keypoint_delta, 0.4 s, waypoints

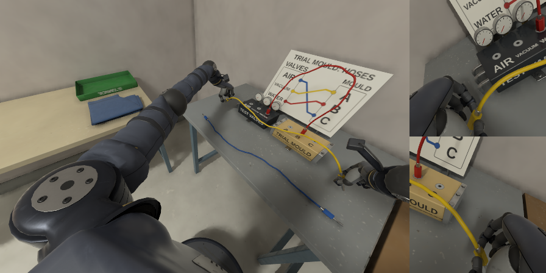R 447 426 217, -12 97 21, 86 0 52, 3, tips 17 34 106, 19 59 107, 7 45 62, -10 43 56, -22 42 50. L 128 432 700, 8 99 -11, -81 0 -58, 3, tips 18 -34 106, 18 -58 108, 7 -45 63, -10 -43 56, -22 -42 50. Base. Camera 507, 0 72 70, 100 0 0

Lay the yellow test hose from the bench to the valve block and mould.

R517498470500461594496462579t501510495i502489493m500500500r500500500l500500500 L506494493585463439572464440t501491496i502512494m500500500r500501500l500500500 B500500500
